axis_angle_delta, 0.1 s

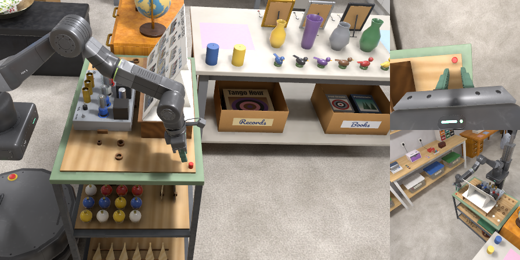R 774 -196 73, 24 1 -97, 2 -100 0, 28. Base. Camera 713 -1134 1068, 7 73 -68, 100 -3 7

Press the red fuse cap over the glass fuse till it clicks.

position: 1.8 -0.1 -1.4; rotation: 0.01 -1.00 0.00 1.0
